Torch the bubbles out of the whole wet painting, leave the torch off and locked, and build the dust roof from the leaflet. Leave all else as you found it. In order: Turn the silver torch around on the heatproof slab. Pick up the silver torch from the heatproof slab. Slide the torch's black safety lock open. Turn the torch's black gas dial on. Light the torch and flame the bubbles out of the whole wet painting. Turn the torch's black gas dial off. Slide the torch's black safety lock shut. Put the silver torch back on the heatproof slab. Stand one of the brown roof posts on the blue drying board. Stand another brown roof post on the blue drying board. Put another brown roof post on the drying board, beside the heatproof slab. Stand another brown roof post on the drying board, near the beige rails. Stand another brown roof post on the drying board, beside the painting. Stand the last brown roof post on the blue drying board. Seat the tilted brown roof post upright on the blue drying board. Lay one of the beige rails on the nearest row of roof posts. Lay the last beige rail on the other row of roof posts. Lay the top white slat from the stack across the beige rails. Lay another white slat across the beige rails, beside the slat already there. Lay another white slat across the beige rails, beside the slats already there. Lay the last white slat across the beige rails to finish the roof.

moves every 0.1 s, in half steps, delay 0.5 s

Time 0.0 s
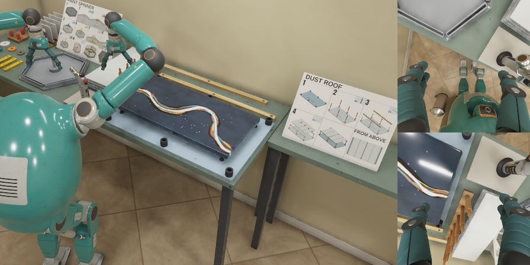C540 R423737642500600501401499515126t500425646i512574647m488574647e469694586 L335738644501600499599499486126t500575645i512426647m488426647e263692629

hold
R500494500 L500494500e501506506
R500480498e505502508 L500480498e501510514
R500464498502500500500e507496511 L500464498502500500500e504502518
R500452498e503482508 L500452498e507488513
R500440498502500500500e499472506 L500442498502500500500e509482509
R500444498e496470504 L500446498e509476505
R498450498e496464500 L500450498e506468497
R498456500500500500500e496460496 L500454500e505466493
R500456500e493458493 L500456500e505466491
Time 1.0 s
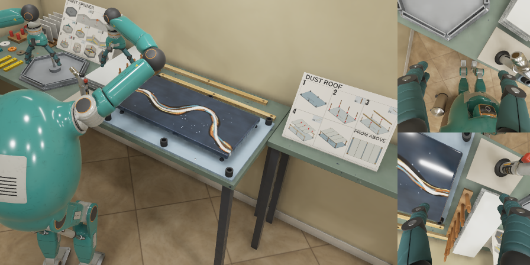C540 R423731642500600502401500515126t500425646i512574647m488574647e470693587 L335732644501600500599499486126t500575645i512426647m488426647e264693631

R500464500e493466495 L500464500500500500500e505472491
R500470500e494472497 L500468500e505478491
R500476502e491470493 L502474502498500500500e505476487
R501494506498500502500e494484497 L501494506e505490491
R501510506496500502500e497506506 L501510506496500500500e504510502
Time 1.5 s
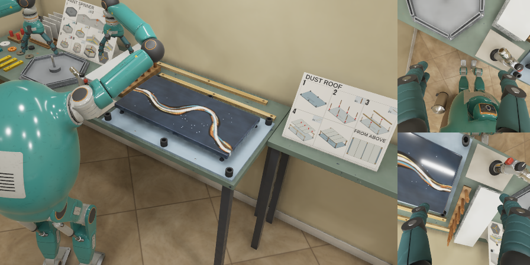C540 R423717641500600502401500515126t500425646i512574647m488574647e469684588 L335718644501600501599499486126t500575645i512426647m488426647e266686631

Le503514506
hold
hold
hold
B500499501
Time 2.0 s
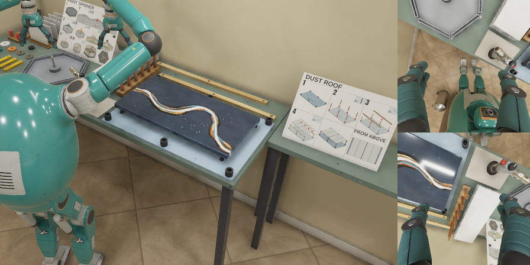C540 R423710642499600501401499515126t500425646i512574647m488574647e467676586 L335711644501600500599499486126t500575645i512426647m488426647e267679629

B500494503
B499486506
R504500500500500500500 B499478509
B499473512
B499469513
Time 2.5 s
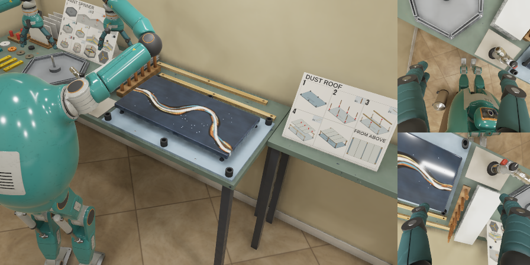C540 R423711642499600501401499515126t500425646i512574647m488574647e467677587 L335712644501600499599499486126t500575645i512426647m488426647e268681630

B498468514
R500498500 B498469514
B499472513
B499475511
B499481508
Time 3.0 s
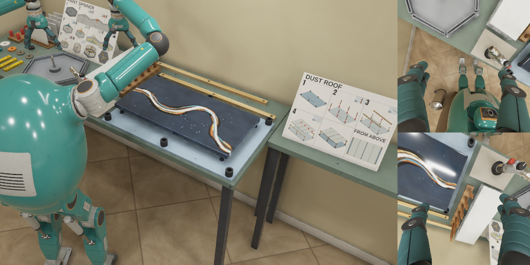C540 R430711642499600501401499512126t500425646i512574647m488574647e474677589 L342712642501600499599499489126t500575645i512426647m488426647e273681626

B499489505
R496498498
hold
hold
hold
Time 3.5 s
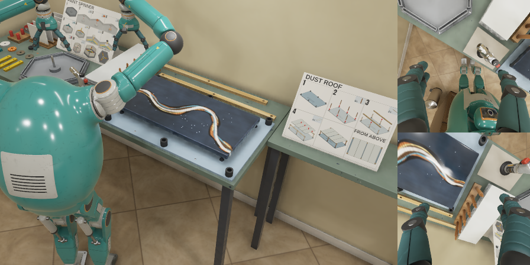C540 R440711643499600500400499507126t500425646i512574647m488574647e487677592 L352712639501600499600499494126t500575645i512426647m488426647e285681619

hold
hold
hold
R494500499500488500500t500501500i500499500m500499500e498492498 Lt500498500i500502500m500502500
R486502497500474500500t500510500i500490500m500490500e494486499 Lt500490500i500510500m500510500
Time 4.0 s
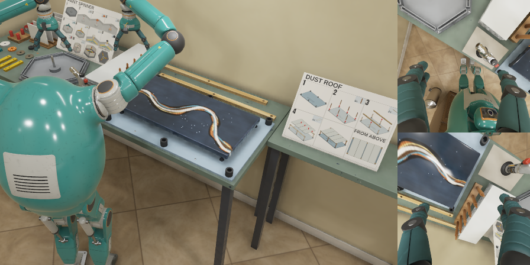C540 R440711643500600501400499507126t500425646i512574647m488574647e489677593 L353712638501600499600499494126t500575645i512426647m488426647e287681618

R476506496500454500500t500512500i500488500m500488500e489492507 Lt500488500i500512500m500512500
R463506496500432500500t500511499i500489499m500489499 Lt500489500i500511500m500511500
R455510494500416500500t500508499i500490499m500490499 Lt500492500i500511500m500511500
R453508495500412500500t500506500i500489500m500489500 Lt500494500i500511500m500511500
R451508493500410500500t500506500i500488500m500488500e476494518 Lt500495500i500511500m500511500
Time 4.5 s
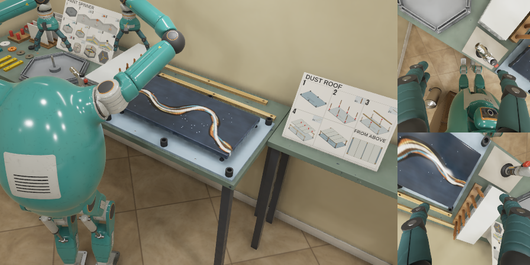C540 R440711643499600500400499500126t500426646i512573647m488573647e489677592 L353712638501600499600499494126t500574646i512428647m488428647e287681618

R451508493500408500500t500506500i500488500m500488500e475492516 Lt500494500i500511500m500511500
R451508493500408500500t500507500i500488500m500488500e474500521 Lt500493500i500511500m500511500
R451510493500408502500t500508500i500488500m500488500e474506523 Lt500492500i500504500m500504500
R451508495500406502500t500509500i500488500m500488500 Lt500492500i500504500m500504500
R451508493500408500500t500509500i500488500m500488500e472500519 Lt500491500i500504500m500504500
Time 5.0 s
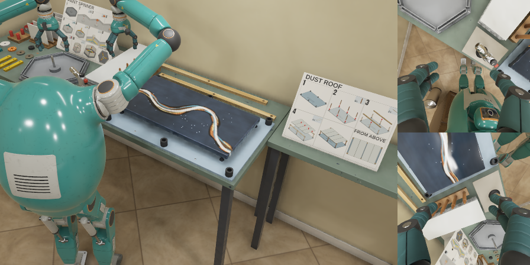C540 R430713642500600500418500443098t500441645i512556646m488556646e485677597 L353712638501600499600499494097t500559646i512445647m488445647e287681618

R451510493500408500500t500509500i500495500m500495500e470494517 Lt500502500i500501500m500501500
R451508493500408502500t500509500i500495500m500495500 Lt500494499i500508499m500508499
R451510493500406502500t500511500i500497500m500497500 Lt500499500i500502500m500502500
R453508495500408502500t500502500e468510521 Lt500496500i500501500m500501500
R451508493500408500500t500512498i500489498m500489498e467494513 Lt500496500i500502500m500502500
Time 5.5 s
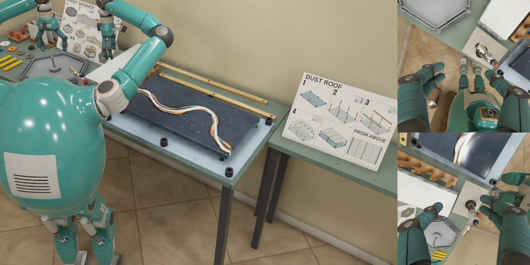C540 R416715640500600500500500400066t500453646i512536647m488536647e477677603 L353712638501600499600499494074t500548646i512457647m488457647e287681618

R451508493500408500500t500505500i500499500m500499500e465494513 Lt500497500i500499500m500499500
R451508493500406502500t500512498i500493499m500493499e464506518
R451512493500406502500t500500501i500504501m500504501
R451508495500406502500
R451510493500408502500e461498512
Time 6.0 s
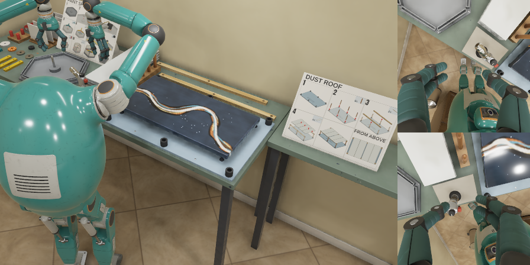C540 R402718639500600500576500435048t500464646i512530647m488530647e468678608 L353712638501600499600499494065t500544646i512461647m488461647e287681618

R453512493500410502500e463492508
R455516492500412502500
R465534495500432500500
R478548498500456500500
R490544499500478502500
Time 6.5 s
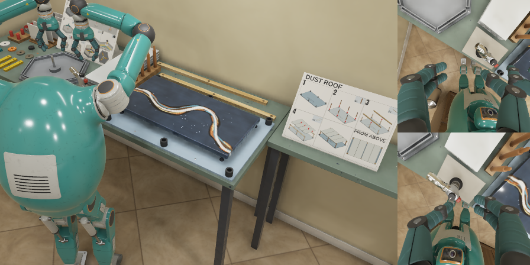C540 R390720637500600500600500509038t500472645i512527646m488527646e458680613 L353712638501600499600499494063t500541646i512461647m488461647e287681618

R496534498
R500518498
R500506500500500500500
hold
hold
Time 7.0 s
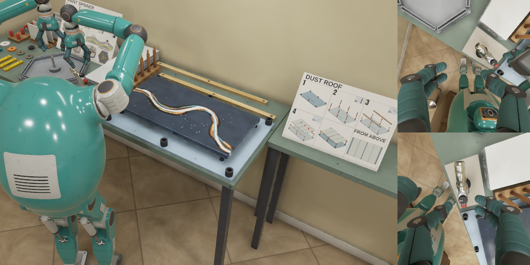C540 R380727636501600500572500570041t500470646i512528647m488528647e450683616 L353712638501600499600499494063t500541646i512461647m488461647e287681618

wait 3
R502508496
R503518494
R505532493
R503540494
R502544496
R500544500502500500500
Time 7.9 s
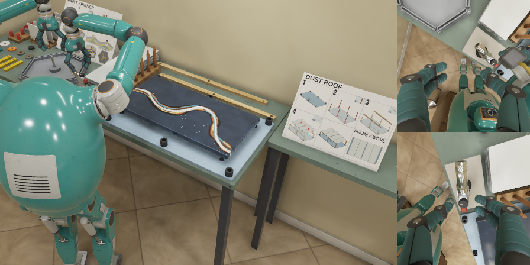C540 R379732636500600500569500572041t500470646i512529647m488529647e450686617 L353712638501600499600499494063t500541646i512461647m488461647e287681618

R500536500
R500524500
R500512500
hold
hold
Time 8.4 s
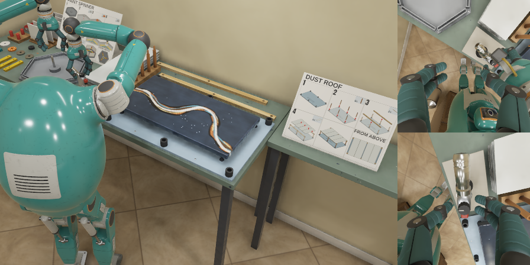C540 R380740634500600500569500572041t500470646i512529647m488529647e452691618 L353712638501600499600499494063t500541646i512461647m488461647e287681618

Rt500506500i500495500m500495500
hold
Rt500506500i500495500m500495500
Rt500506500i500495500m500495500
Rt500506500i500495500m500495500
Rt500506500i500495500m500495500
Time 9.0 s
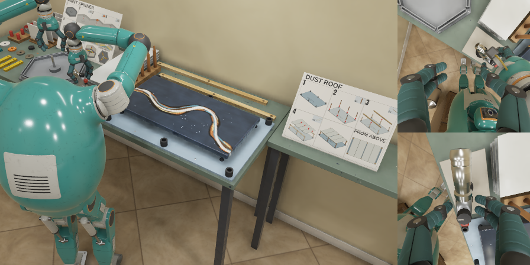C540 R380746634500600501569499572041t500470646i512529647m488529647e452694618 L353711638501600499600499494063t500541646i512461647m488461647e287681618

Rt500502499i500499499m500499499
Rt500513495i500491497m500490497
R500502500t500524489i500482493m500481493
Rt500532483i500475490m500475490
Ri500476490
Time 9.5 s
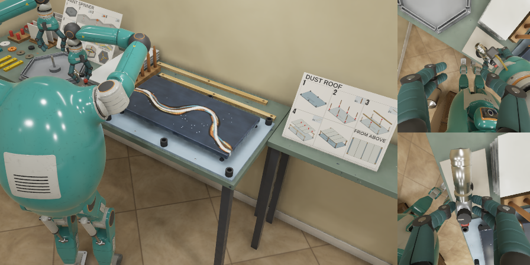C540 R380746634500600501569499572026t500478646i512521647m488522647e452694618 L353712638501600499600499494063t500541646i512461647m488461647e287681618

Rm500475489
Ri500476490
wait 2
R500496500500506500500
R500492500500516500500
R500492500500538500500
R500494500500562500500
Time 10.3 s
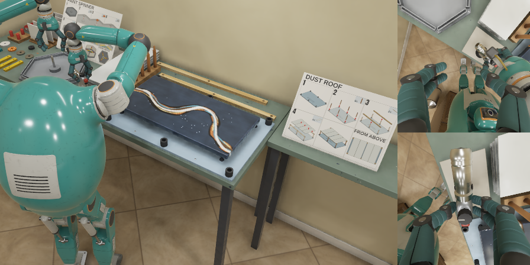C540 R380746634500600501569499572023t500481645i512520646m488521646e452694618 L353712638501600499600499494063t500541646i512461647m488461647e287681618

R502498500500578500500e502484498
R500498500500586500500
R500498500500592500500
R500498500500594500500
R500498500500592500500
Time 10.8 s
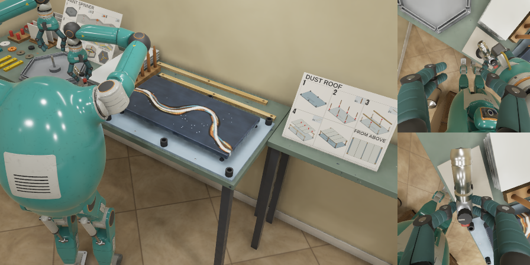C540 R380746634500600500579499561023t500481645i512520646m488521646e452693618 L353712638501600499600499494063t500541646i512461647m488461647e287681618

R502498500498592500500
R502498500498592500500
R500500500500592500500
R500500498500592498500e497480494
R500498498500592498500
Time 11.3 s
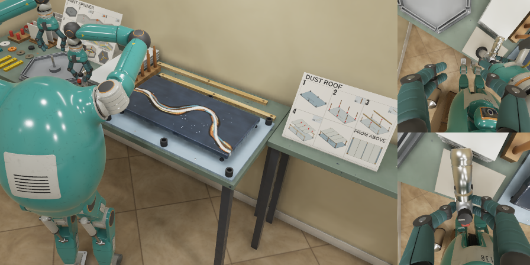C540 R380745634500600501599500485023t500481645i512520646m488521646e453690617 L353711638501600499600499494063t500541646i512461647m488461647e287681618

R500498500500592500500
R500500500500592500500
R500496500500592500500
R500498500500590500500
R500500500498582500500
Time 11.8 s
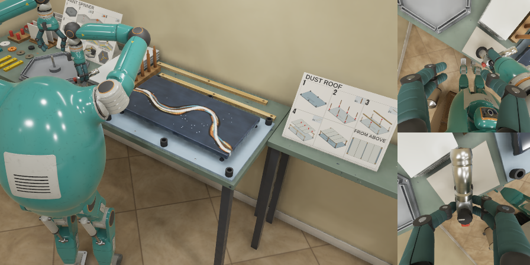C540 R381745634500600500545500411023t500481645i512520646m488521646e453686616 L353711638501600499600499494063t500541646i512461647m488461647e287681618

R502498500498566500500
R502504500500542498500
R500510498500520500500t500523490i500481493m500480493
R498506498500506500500t500508497i500493498m500493498
Rt500499500i500501500m500501500
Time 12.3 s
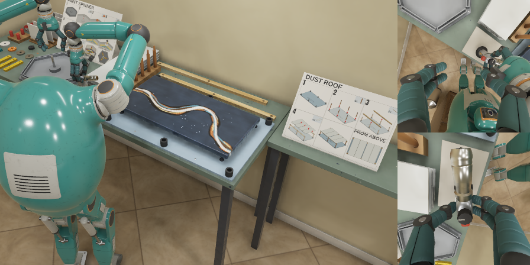C540 R381745634500600501463500407023t500481645i512520646m488521646e452682615 L353712638501600499600499494063t500541646i512461647m488461647e287681618

Rt500498500i500502500m500502500
R502502500t500498500i500503500m500503500
Rt500497500i500504500m500504500
Rt500493500i500506500m500506500
Rt500494500m500504500
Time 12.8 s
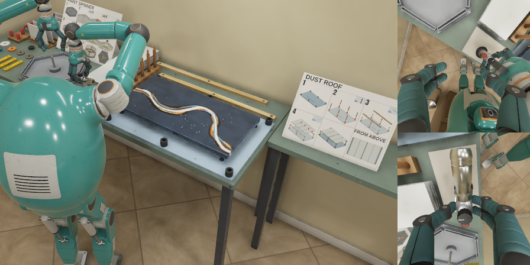C540 R380746634500600500439500421024t500480645i512520646m488521647e452681615 L353711638501600499600499494063t500541646i512461647m488461647e287681618

Ri500503500m500502500 L500500500
hold
R500498500
R500490500
R500478500e499482494
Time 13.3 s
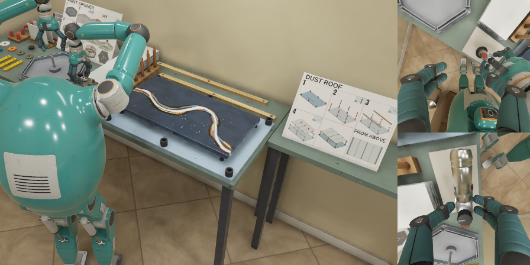C540 R381747634500600500439500420034t500475645i512525647m488526647e452682615 L353712638501600499600499494063t500541646i512461647m488461647e287681618

R500460502
R500446500500502502500t500504500i500496500m500495500
R502438498503506506500t500505500i500495500
R505432493505514512500i500495500m500495500
R511422487510526523500t500501500i500499500m500499500
R516414482513534535500t500507498i500495498m500494498
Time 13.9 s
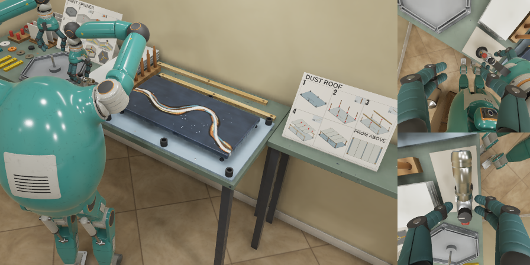C540 R381744634500600500439500420040t500471645i512528647m488528647e452680615 L353712638501600499600499494063t500541646i512461647m488461647e287681618

R518418482513536535500t500502500i500498500m500498500
R515430485513532531500t500506499i500495499m500495499
R507452489508522521500t500499501i500500501m500500501
R503470494505514514500t500504499i500497499m500497499
R502486498t500498501i500501501m500501501
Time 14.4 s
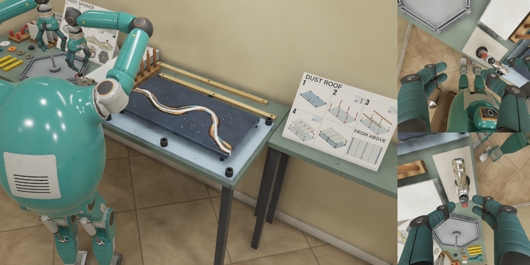C540 R381729633493600504433498425031t500475645i512523646m488523647e459672609 L353712638501600499600499494063t500541646i512461647m488461647e287681618

R502496500500502502500
R500500500
Rm500501500
hold
L500502500500500498500
